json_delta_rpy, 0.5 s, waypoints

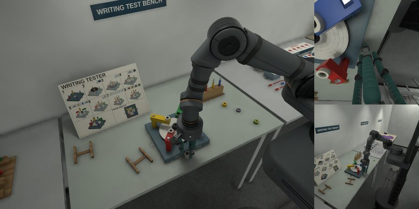R 392 266 55, 0 0 -100, -51 -86 0, 35. Base. Camera -19 559 786, 70 -28 -66, -43 -90 -7

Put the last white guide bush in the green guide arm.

{"arm": {"position": {"x": -1.0, "y": 0.0, "z": -13.1}}, "base": {"forward": 0.0, "left": -0.1, "turn_left": 0.0}}
